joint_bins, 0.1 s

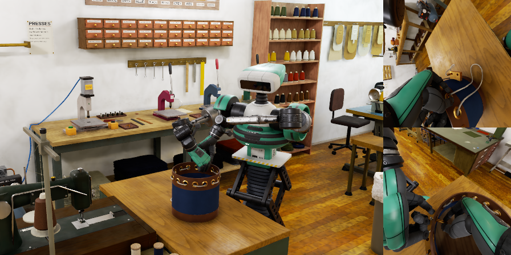R joints 80 24 -65 68 102 -104 -37, 471 -85 1037, -40 -27 -87, -8 96 -26, 0, tips 14 37 124, 16 56 126, 6 45 63, -10 42 56, -22 42 51. L joints 111 13 -101 107 76 -63 0, 422 -95 1043, 48 33 -81, -7 94 34, 4, tips 16 -33 124, 16 -61 125, 7 -43 72, -10 -39 63, -21 -39 58. Torso joints 299. Base. Camera 2010 835 1708, -81 -52 -25, -54 84 2

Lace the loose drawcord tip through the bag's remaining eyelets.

130 124 128 120 127 127 124 0 128 128 128 128 128 128 128 128 128 128 128 128 128 128 128 129 128 129 129 129 127 129 14 128 128 128 128 128 128 128 128 128 128 128 129 128 128 128 128 128 128 128
